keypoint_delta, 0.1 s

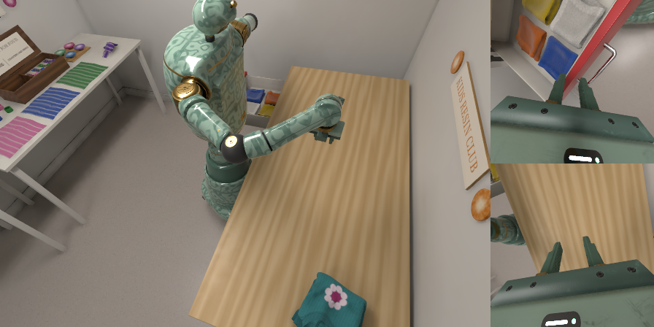R 223 739 651, 15 94 31, 91 -1 -41, 40. L -174 1074 1495, 46 88 -8, -89 46 -2, 27. Base. Camera 1894, -7 80 60, 100 8 0

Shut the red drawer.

R500500500 L470517509519494494514486484 B500500500
